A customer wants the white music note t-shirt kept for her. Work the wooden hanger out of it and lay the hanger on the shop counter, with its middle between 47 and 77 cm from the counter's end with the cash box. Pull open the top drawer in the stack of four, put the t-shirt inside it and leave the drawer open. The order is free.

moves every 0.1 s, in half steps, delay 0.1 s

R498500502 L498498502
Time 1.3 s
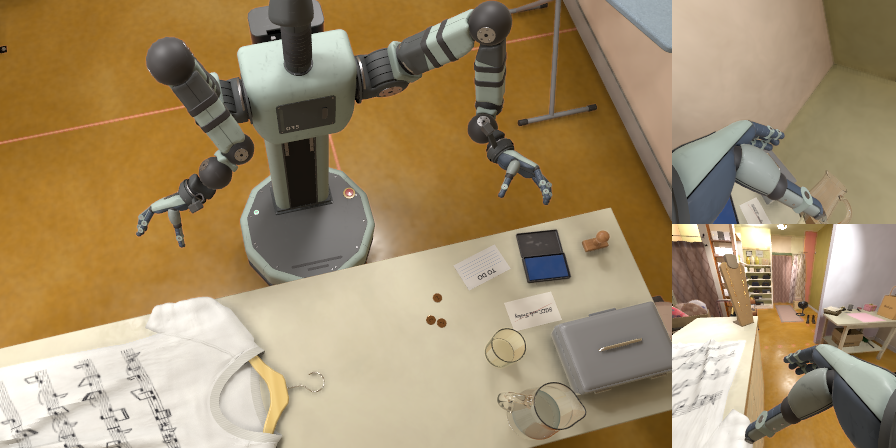C567 R406828373480569430404500527081t513490603i518589604m503590605r489590602e422750435 L608815398489499401401510511081t513510603i518411604m503411605r489410602e584768477

R496508502504496500500t500501500i500499500m500499500r500499500e504500498
R494520502510492501500r500499500e508500501
R490536501516486499500t500502501i500498501m500498500r500498500e499504492
R488550503522482500500t500503501i500498501m500499500r500499500e480510478
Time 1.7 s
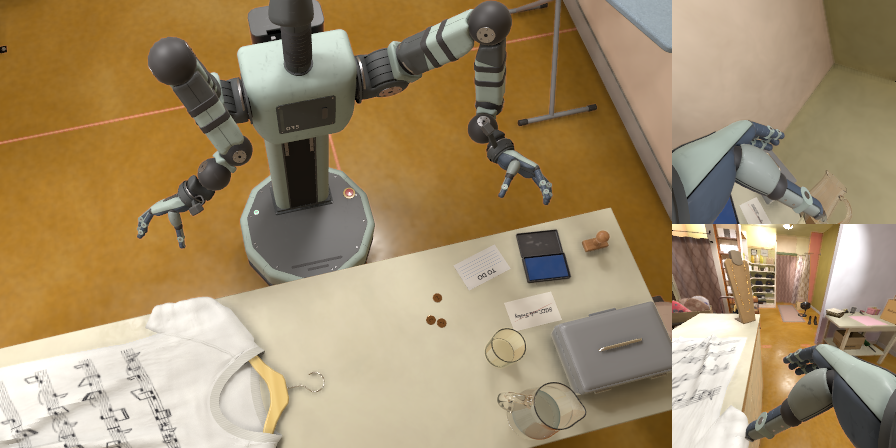C567 R406831373483572433403498523081t513491603i518588604m503589605r489589602e423750435 L609815398489499401401510511081t513510603i518411604m503411605r489410602e584767477

R486558501528478500500i500497501m500497500r500497500e459520461
R484562499530476500500t500506501i500496501m500499500r500495500e436532449
R484564501530476500500t500513502i500493501m500497500r500496500e448530454
R484566503528476500500t500502500i500499500m500497500r500499500e475522468
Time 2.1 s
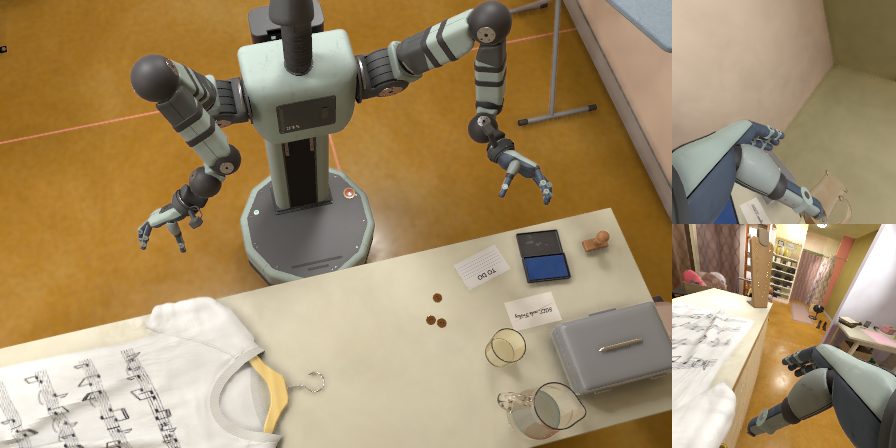C567 R404844374493585447400495505076t513496605i518584606m503587605r490584602e414754428 L608815398489499401401510511081t513510603i518411604m503411605r489410602e584767477

R486564503528476500500t500499499i500499499m500495500r500498500
R488560501528476500500t500501500i500500499m500499500r500496500
R488562501530476500500t500514501i500493501m500496500r500496500
R486564501530476500500t500501500i500499500r500498500
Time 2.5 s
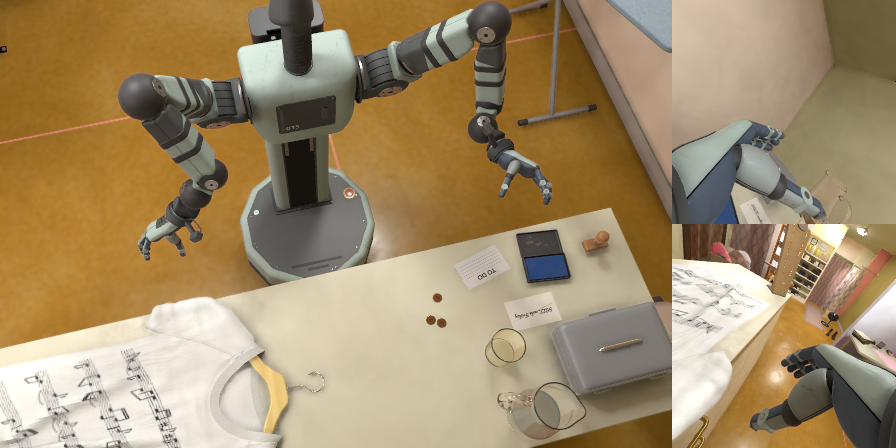C567 R402858374501594467401496486069t513500605i518581605m503583605r490581602e408760421 L609815398489499401401510511081t513510603i518411604m503411605r489410602e584767477

R486564499528476500500t500499499i500497500m500495500r500497500
R488566499528476500500t500499500m500499500r500495500
R490564501528476502500t500513500i500492500m500496500r500496500
R490564501528474502500t500500499i500500499
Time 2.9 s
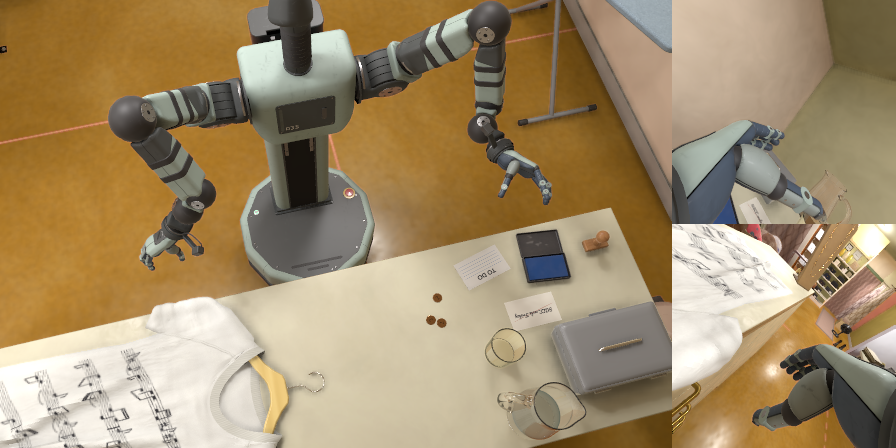C567 R399873375505599489405501468061t513504605i518576606m503579605r490577602e402768413 L608815398488499401401510511081t513510603i518411604m503411605r489410602e584767477

R490564499526472500500t500499499i500498500m500495500r500497500
R492564499522470498500t500500499i500497500m500497500r500496500e474546472
R496560500516466497500t501512499i500491500m500495500e474544478
R500554500510464499500t500501500i500498500m500498500e477540482
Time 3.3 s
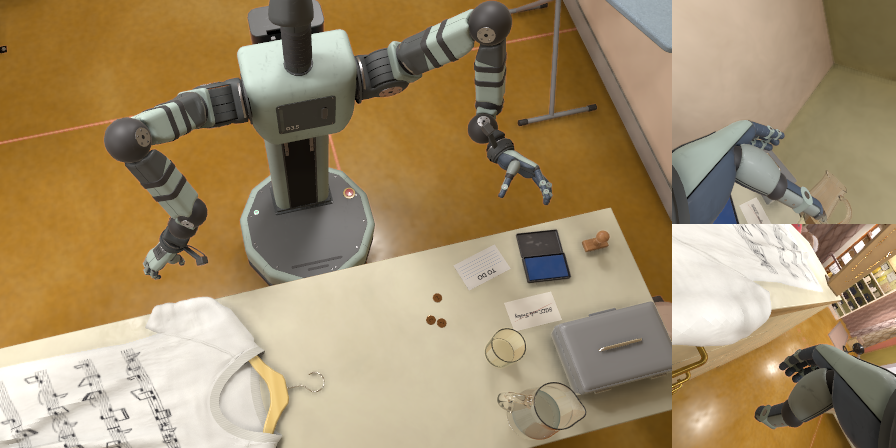C567 R398887375506599508414509449052t513508605i518572606m503574605r490573602e398777406 L608815398489499401401510511081t513510603i518411604m503411605r489410602e584767477

R502548500504464498500t500503500i500499500m500498500r500498500e477536490
R506540500498464496500t499496500m500497500r500498500
R508530501490464495500
R510522503486464495500t500498500r500499500
